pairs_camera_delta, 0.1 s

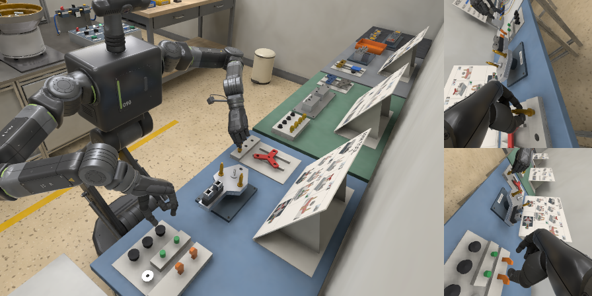R -150 176 745, 20 92 33, 78 -35 52, 22, tips 15 21 124, 15 73 125, 6 44 74, -10 41 66, -21 39 60. L 73 -17 1141, 32 78 54, 19 -61 77, 0, tips 15 -35 124, 16 -57 125, 7 -44 68, -9 -40 60, -21 -40 54. Base. Camera 1613, 7 -77 -63

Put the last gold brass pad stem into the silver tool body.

R: position x=+0 y=+0 z=+0 grip=+1 thumb thumb_x=+0 thumb_y=-1 thumb_z=+0 index index_x=+0 index_y=+0 index_z=+0 middle middle_x=+0 middle_y=+0 middle_z=+0 ring ring_x=+0 ring_y=+0 ring_z=+0 little little_x=+0 little_y=+0 little_z=+0 | L: position x=+1 y=-20 z=-26 rotation rx=+0.0 ry=-0.2 rz=-0.2 grip=-1 thumb thumb_x=+1 thumb_y=-10 thumb_z=-3 index index_x=+2 index_y=+10 index_z=-3 middle middle_x=+0 middle_y=+0 middle_z=-3 ring ring_x=+0 ring_y=-1 ring_z=-3 little little_x=+0 little_y=-1 little_z=-2 | base forward=+0 left=+0 turn_left=+0.0
